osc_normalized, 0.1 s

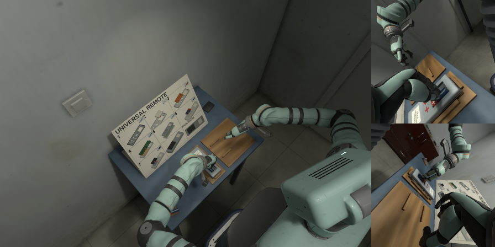R 428 -217 87, 31 2 -95, 32 94 12, 31, tips 13 10 91, 13 69 92, 5 37 62. L 403 -45 49, 0 -1 -100, 0 100 -1, 0, tips 12 -37 105, 18 -44 106, 3 -39 103. Base. Camera 165 281 1126, 38 -32 -86, -68 -73 -3

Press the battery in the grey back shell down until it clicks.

[0.000, 0.000, 0.000, 0.000, 0.000, 0.000, 0.24, 0.000, 0.000, 0.000, 0.000, 0.000, 0.000, 0.000, 0.000, 0.000, -0.001, -0.001, -0.010, 0.000, 0.000, 0.000, 0.99, 0.000, 0.000, 0.000, 0.000, 0.000, 0.000, 0.000, 0.000, 0.000, 0.000, 0.000, 0.000]
